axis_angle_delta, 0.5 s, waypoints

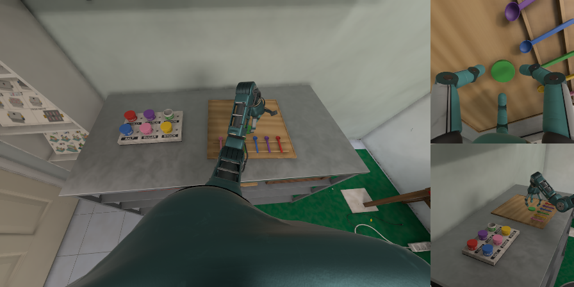R 544 -296 60, 0 -1 -100, -33 94 -1, 72, tips 0 -44 152, 38 22 152, -38 22 153. Base. Camera 98 -15 639, 53 -11 -84, -21 -98 0

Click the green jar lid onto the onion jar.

position: -0.1 0.2 -3.0; rotation: 0.67 0.03 0.74 0.5; gripper: 7.2; thumb: 0.0 0.0 0.0; index: 0.0 0.0 0.0; middle: 0.0 0.0 0.0
base: 0.0 0.0 0.0
